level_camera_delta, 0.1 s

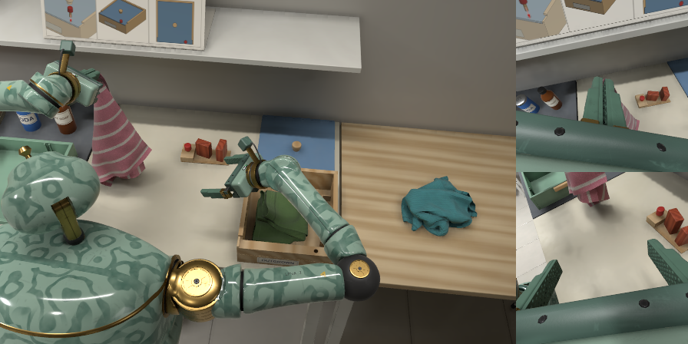R -85 1012 835, -76 53 38, 45 -1 89, 109. L -371 777 943, 16 46 87, 89 32 -34, 2. Base. Camera 1213, 1 77 64, 100 -2 0

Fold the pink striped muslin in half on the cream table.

R500500500 L501500499503514507498 B500500500
